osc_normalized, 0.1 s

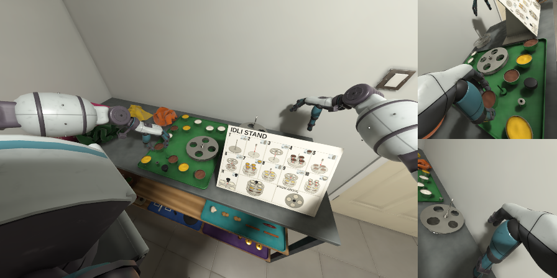R 959 104 195, 11 18 -98, 52 83 21, 119, tips 21 -14 152, 30 130 154, 6 130 154. L 369 622 70, 0 0 -100, -93 37 0, 46, tips 21 -25 153, 33 -93 154, 9 -91 154. Base. Head 42 43. Camera 159 56 630, 54 49 -69, 67 -74 0

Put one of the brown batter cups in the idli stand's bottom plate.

[0.000, 0.000, 0.000, 0.000, 0.000, 0.000, -1.00, 0.000, 0.000, 0.000, 0.000, 0.000, 0.000, 0.000, 0.000, 0.000, 0.106, -0.066, 0.050, 0.000, 0.000, 0.000, 0.48, 0.000, 0.000, 0.000, 0.000, 0.000, 0.000, 0.000, 0.000, 0.000, 0.000, 0.000, 0.000, 0.000, 0.000]
